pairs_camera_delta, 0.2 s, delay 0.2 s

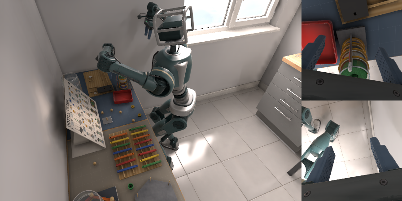R -26 -510 1462, -18 75 63, -35 -65 67, 60. L -292 -204 1401, -2 73 69, 8 -68 73, 84. Base. Camera 979, 2 -72 -69

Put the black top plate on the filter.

R: position x=+0 y=+0 z=+0 | L: position x=-46 y=+42 z=+26 rotation rx=+0.5 ry=-12.7 rz=-11.8
